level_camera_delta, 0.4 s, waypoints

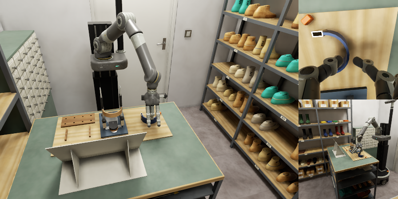R 42 774 999, 1 100 -5, 15 -5 -99, 20, tips 0 -23 175, 30 122 159, 0 21 178, -30 119 162. Base. Camera 858, 2 55 84, 100 -4 0

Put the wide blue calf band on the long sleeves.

R500530498500501500499t500501500i500503497m500500499r500506494 B500500500
